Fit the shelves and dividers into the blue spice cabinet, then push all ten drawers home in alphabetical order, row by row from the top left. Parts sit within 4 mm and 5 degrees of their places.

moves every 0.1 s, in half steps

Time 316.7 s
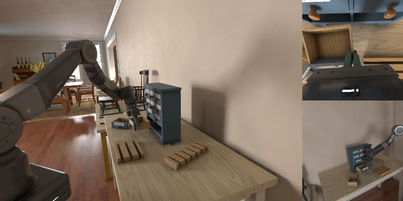C512 R475595505522597509539499408005e425482436

R512498502
hold
R500498498502500498500
hold
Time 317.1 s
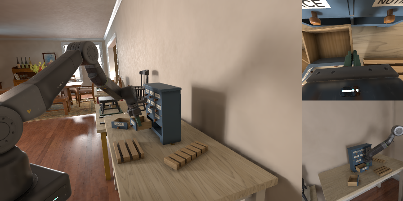C512 R476596506523597509539500408005e425483436

hold
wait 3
R502498498
hold
hold
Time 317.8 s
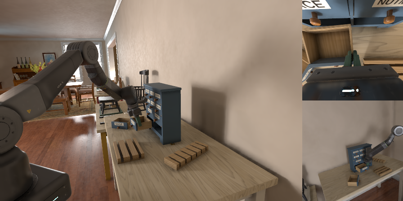C512 R476596506523597509539500408005e425483436

hold
R502496498
R506496501
R510496504
R509496505
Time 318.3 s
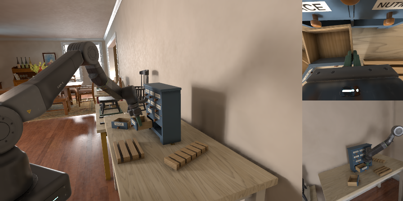C512 R478595506523597509539500408005e426484437

R509496505
R510496502
R510498500
R510498498
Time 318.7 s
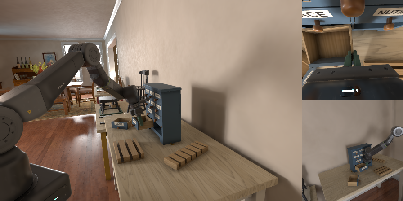C512 R480595507523597509539500408005e427485437

R510498498
R510496498
R510498500
R510498502
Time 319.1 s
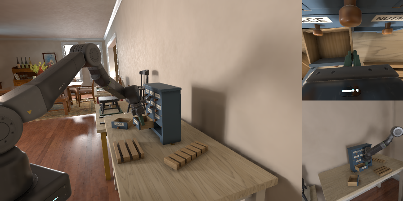C512 R482595508523597510539500408005e428486437

R510498502
hold
hold
hold
